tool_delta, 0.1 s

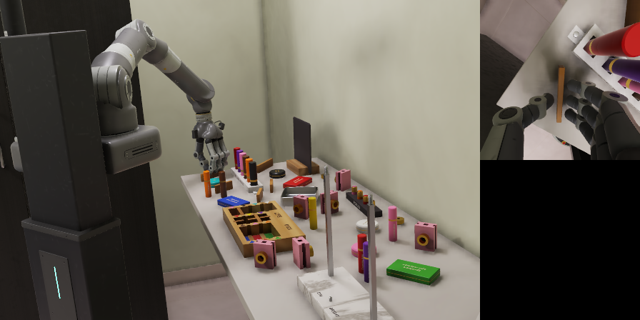R -153 549 2119, 5 100 -5, 75 -7 -65, 20, tips 0 -23 176, 30 21 178, 0 21 178, -30 21 178. Base. Camera 593, -2 24 97, 100 8 0

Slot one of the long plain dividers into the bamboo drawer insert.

R500499508500500500501t500500500i500500500m500500500r500500500 B500500500
